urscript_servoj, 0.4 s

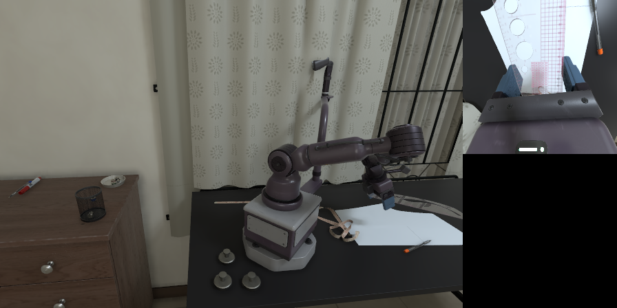R joints -1 -67 -111 122 -108 55 -97, -236 -334 112, -28 -31 -91, -75 66 0, 71. Camera -315 661 607, 58 -73 -36, -78 -62 1
servoj([-0.0208, -1.1727, -1.9460, 2.1351, -1.8901, 0.9527, -1.6869])
rq_move(62)

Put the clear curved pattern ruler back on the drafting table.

servoj([-0.0940, -1.2097, -2.0155, 2.0047, -1.6162, 0.9550, -1.8977])
rq_move(76)
